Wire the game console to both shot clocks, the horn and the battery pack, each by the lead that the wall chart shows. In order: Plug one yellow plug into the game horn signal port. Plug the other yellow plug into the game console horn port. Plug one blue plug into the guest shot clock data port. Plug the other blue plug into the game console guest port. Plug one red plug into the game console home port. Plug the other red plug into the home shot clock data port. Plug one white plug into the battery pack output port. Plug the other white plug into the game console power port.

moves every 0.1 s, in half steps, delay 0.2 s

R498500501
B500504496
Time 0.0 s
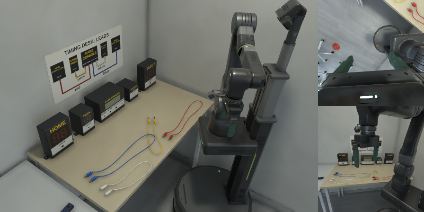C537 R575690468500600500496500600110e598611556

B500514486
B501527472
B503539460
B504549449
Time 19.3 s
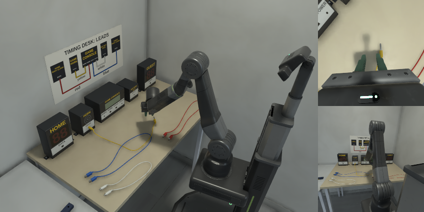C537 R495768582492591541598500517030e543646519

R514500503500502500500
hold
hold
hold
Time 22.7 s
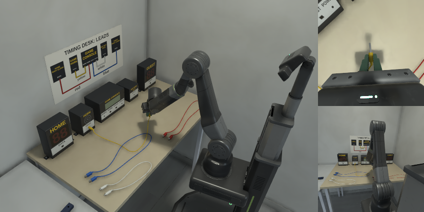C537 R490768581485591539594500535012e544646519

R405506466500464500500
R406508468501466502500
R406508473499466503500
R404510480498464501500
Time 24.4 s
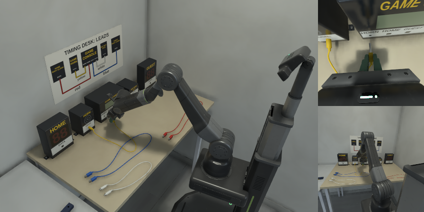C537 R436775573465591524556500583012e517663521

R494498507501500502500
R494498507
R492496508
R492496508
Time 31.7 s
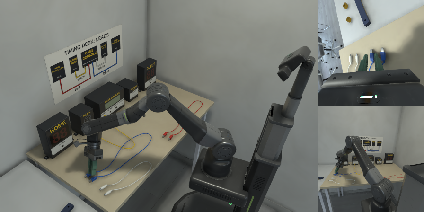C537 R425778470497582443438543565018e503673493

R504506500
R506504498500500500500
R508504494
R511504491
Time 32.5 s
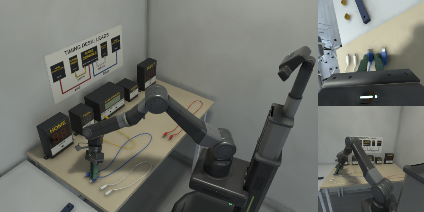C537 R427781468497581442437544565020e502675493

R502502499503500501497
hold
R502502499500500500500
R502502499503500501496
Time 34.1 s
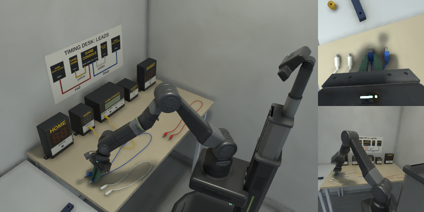C537 R428783467470591470430500572015e513664482

hold
hold
hold
hold
hold
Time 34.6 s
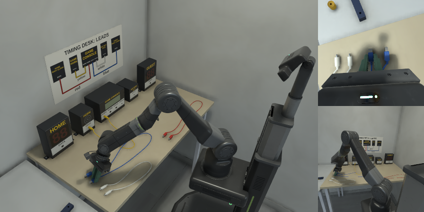C537 R428784467470591470430500572015e512664482

hold
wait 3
R507470512
R513440525500502500500
R521422543500504500500
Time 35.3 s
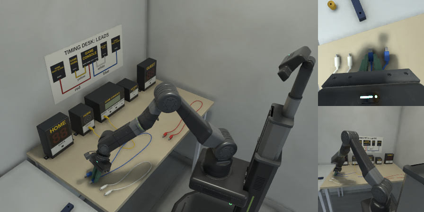C537 R428784467470591470430500572014e512664482

R528424560500508500500
R532438575500514500500
R538456588500516500500
R541476596500518500500
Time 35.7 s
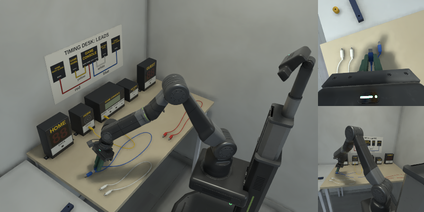C537 R432769476469591471433500574014e522656487

R542490599500520500500
R542500599502520499500
R542502599502520499500
R544502599500520500500
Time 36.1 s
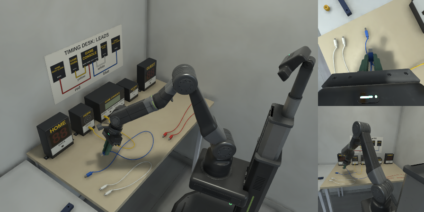C537 R440763496465590476444500583014e531650496

R544502599500520500500
R542502599502522499500
R542504599502522499500
R542502599500520500500
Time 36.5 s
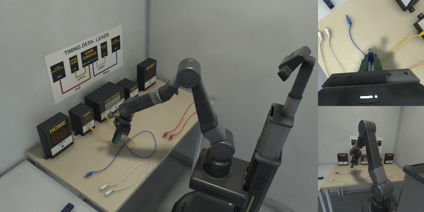C537 R449764518462590481457501590014e535647504

R544502599500520500500
R544502599502520499500
R542502599502520499500
R542504599500520500500
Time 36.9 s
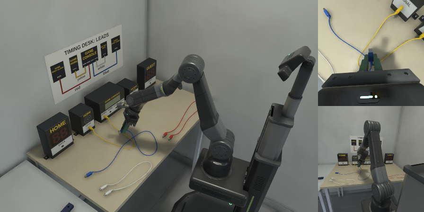C537 R458765540459590487472501596014e539646512

R544504599500520500500
R544502599502520499500
R543502597502520499500
R544502599502520499500
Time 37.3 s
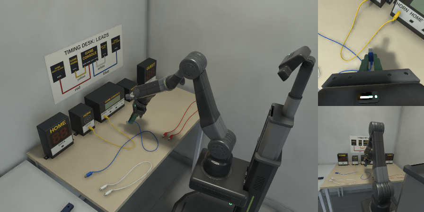C537 R467766563458590494487501599014e541647521

R544502599502520499500
R542502599500522500500
R543504597500522500500
R543502597502520499500
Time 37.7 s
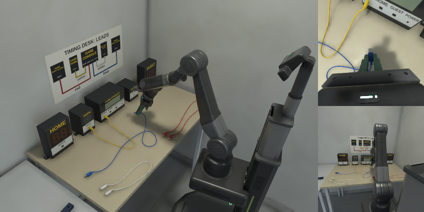C537 R476766585458591500502500600014e543649531

R543502597502520499500
R544502599500520500500
R544504599500520500500
R543502597503520501500
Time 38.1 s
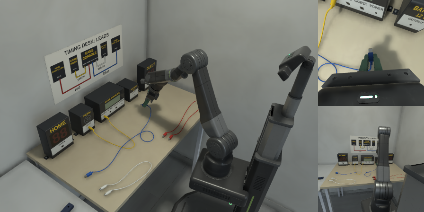C537 R485767607459591507518500598014e545653541

R543500597503522501500
R543502597502522499500
R543502597502520499500
R543502597500520500500
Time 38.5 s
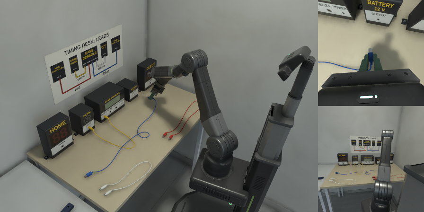C537 R495768629460591513533501595014e547658552

R543502597500520500500
R540504598502520499500
R532506600503518501500
R511514597503514501500
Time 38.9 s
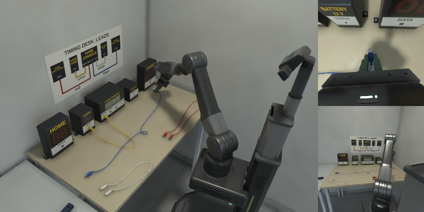C537 R503769648462591518545501589014e549666564

R489520592502508499500
R470522567500504500500
R464518539
R475508517
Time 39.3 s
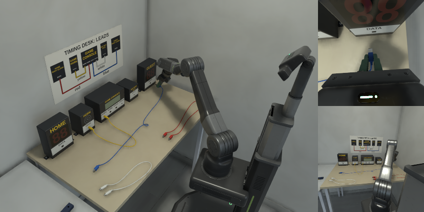C537 R506773673465591523556500583014e548681577

hold
hold
hold
hold
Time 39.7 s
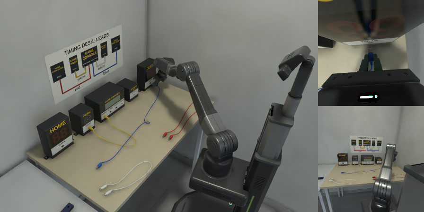C537 R501776679465591523556501583014e545689581

hold
R500498496
R500496496
hold
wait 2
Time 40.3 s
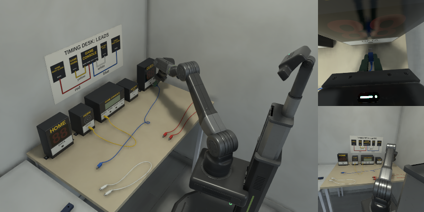C537 R501776678465591523556501583014e545688580

R498498501503500503500
R495500504509500511500
R492500508512500517500
R491496508511500515500
R492496506
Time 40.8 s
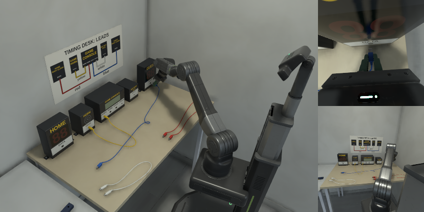C537 R500776679462589526556500583014e546687580

R492498506
R492498506
R491498504
R493496503
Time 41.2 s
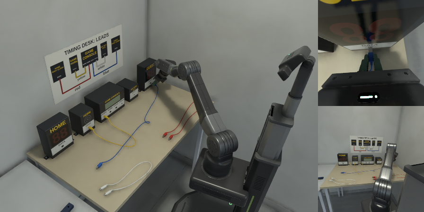C537 R498776681456585530556500583014e546688581

R491498504
R489498505
R488498507
R488498507
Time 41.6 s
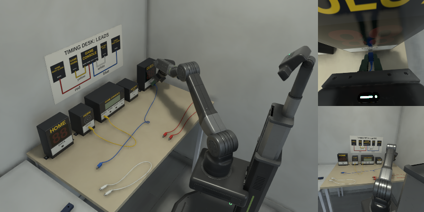C537 R497776682456585529556500583014e545690581

R484498509
R482498510503502503500
R486498508
hold
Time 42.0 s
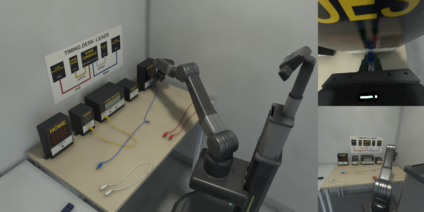C537 R495776683457585529556500583014e544692582

hold
R496498502
R505498496
hold
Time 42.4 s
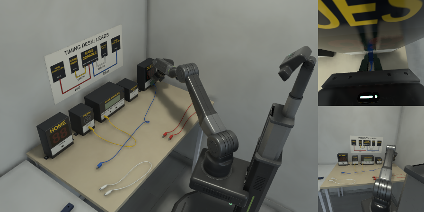C537 R495776683457586529556501583014e544692582

R504498494
hold
hold
R501496497500500500500
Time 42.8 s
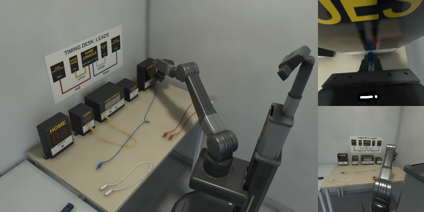C537 R495776683456584531557500582014e545690582

hold
hold
hold
R501498497
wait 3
R501498497500500500512
R503498497
R505498496
hold
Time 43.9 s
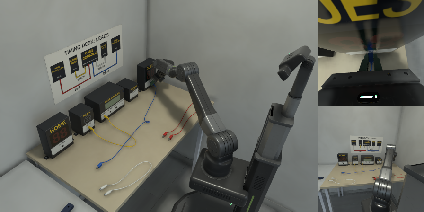C537 R495776683456584531557500582014e545690582

hold
hold
R507470486
R513442470500498500500
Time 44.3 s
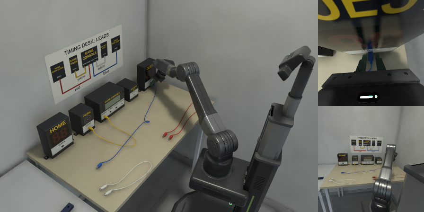C537 R496776683456584530557500582026e545690581

R504436442498496501500
R487452414496492502492
R474468398496484500500
R468480394494478501500
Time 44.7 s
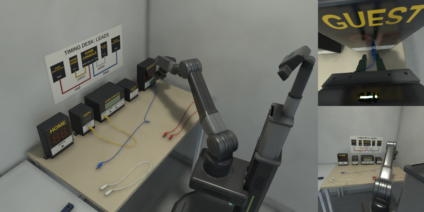C537 R497768679455584530556500583026e547680576

R463490394492474501500
R463494392492472501500
R463496392492472501500
R461496393491470499500
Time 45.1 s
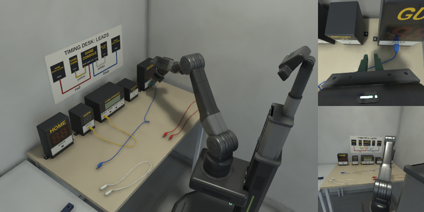C537 R490762654451585519543504590018e547668565

R461498393491470499500
R459498394491470499500
R461500393491470499500
R459500394491472499500
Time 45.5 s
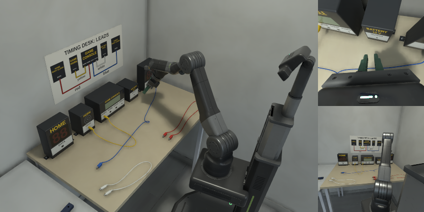C537 R482762631448586503522510597018e545662556

R460502395490472498500
R460502395490470498500
R460504395492470497500
R460502395492472497500
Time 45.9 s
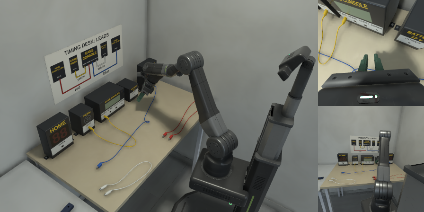C537 R473762608451586487501516599018e541659548

R462502395492472497500
R462502395492470497500
R460502395492470497500
R461504397492472497500
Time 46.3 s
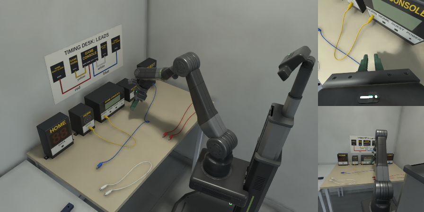C537 R464763585457586471480522596018e536658541

R463504398494472496500
R463502398493470494500
R462502396493470494500
R463504398493472494500
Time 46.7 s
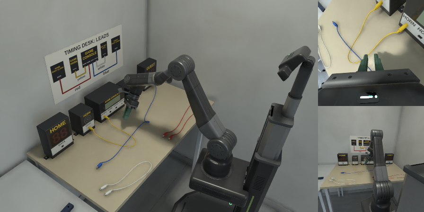C537 R455764562468585459460527588018e529658534

R462502401494472496500
R464502400493470494500
R463502398495470493500
R464502400495472493500
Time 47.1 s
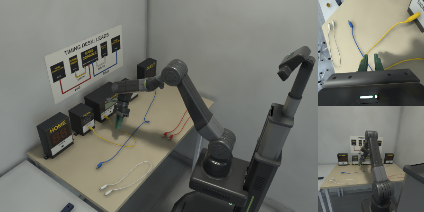C537 R447765540482584449444533575018e521661526

R465504402495472493500
R465504402497472493500
R462502401498474494500
R463502403497480497500
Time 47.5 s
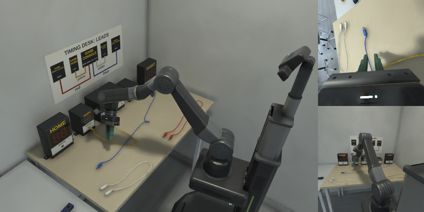C537 R439766518499583444430539560018e511667517

R467502412497488497500
R471502427499494498500
R483500460
hold
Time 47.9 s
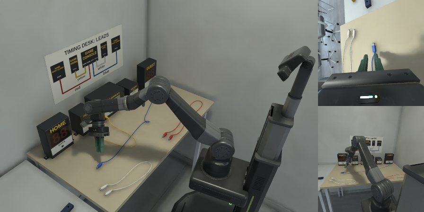C537 R431767497511582444423543548018e503673506

R503498501
hold
hold
hold
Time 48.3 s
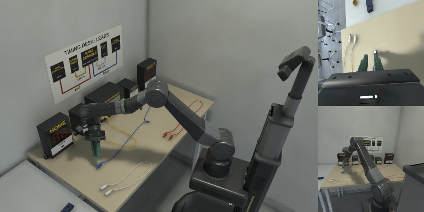C537 R428767491511582444423543547018e502675504

R503498503
hold
hold
hold
R503524503500496500500
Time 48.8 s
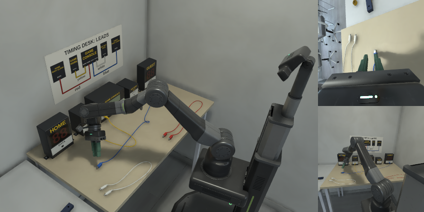C537 R429767492511582444423543547018e502675504

R503548503500492500500
R503558501500494500500
R503552501500496500500
R503538501
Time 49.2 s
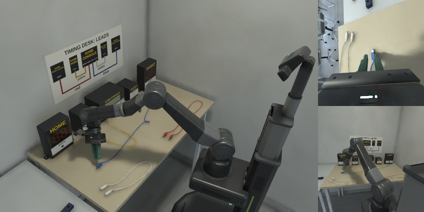C537 R429773492513582444422543545018e500678504

R503522501
R504508500
R507504497
R511504495
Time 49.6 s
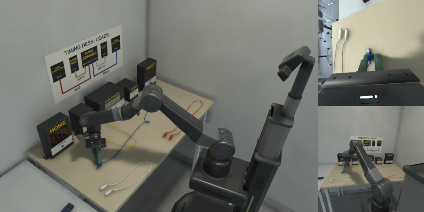C537 R429781492514582444421543544018e497682504

R515504494
R515506494
R513510495501498502495
hold
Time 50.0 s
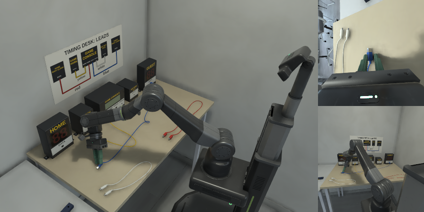C537 R430781491514582444421544543019e497681504

hold
hold
R502502499501500502500
R502502499508500514500
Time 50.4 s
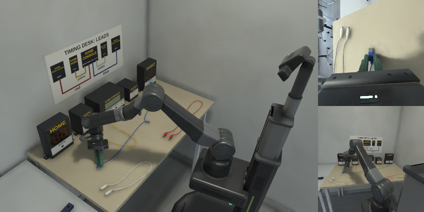C537 R432782491514582444421543543015e498680504

R504500498516500528500
R504500498519502535500
R506498499519500535500
R506498499519500535500
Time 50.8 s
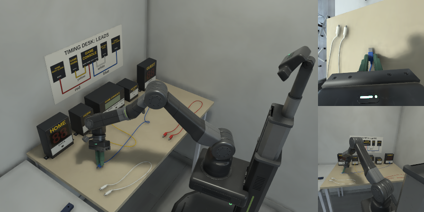C537 R432783490503587450416529546015e501676502

R504498500518500532500
R503502501512500519500
R502506499
hold
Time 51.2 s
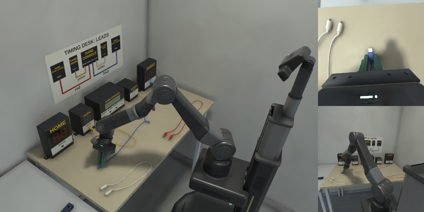C537 R432783490483590461412504548015e510666498

hold
R503500501500500500493
R503500501500500500493
R503500501500500500493
hold
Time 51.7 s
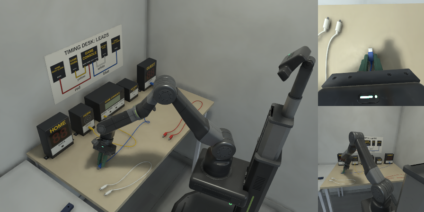C537 R432783490480591463412500548015e510665497

hold
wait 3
R504470505500502500500
R506440515500506500500
R509422531500516500500
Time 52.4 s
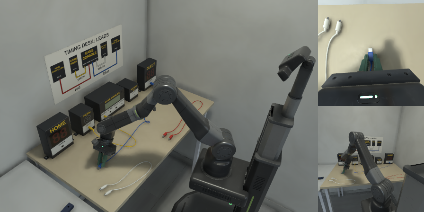C537 R432783490480591463412500548014e510665497

R513426547500526500500
R517442560500532500500
R517460571500536500500
R520480576500538500500
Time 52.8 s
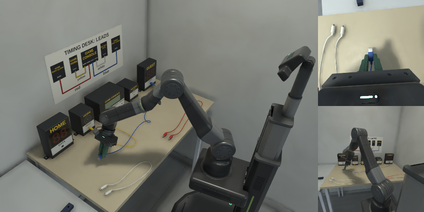C537 R434769496476591466419500558014e519657499

R520492578500538500500
R521500580500536500500
R523504579500536500500
R523504579503536501500
